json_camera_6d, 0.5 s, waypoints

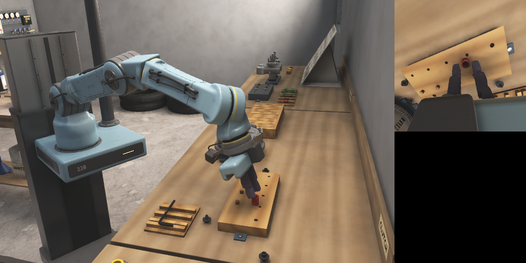R 126 122 799, 37 92 16, -47 33 -82, 21. Base. Camera 460, -5 -93 -35
{"arm": {"position": [0.126, 0.122, 0.799], "rotation": [0.800, -0.225, -0.556, -0.475, 0.330, -0.816], "gripper": 0.021}, "base": [0.000, 0.000, 0.000]}

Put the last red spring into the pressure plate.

{"arm": {"position": [0.126, 0.132, 0.800], "rotation": [0.807, -0.217, -0.549, -0.468, 0.330, -0.819], "gripper": 0.010}, "base": [0.000, 0.000, 0.000]}
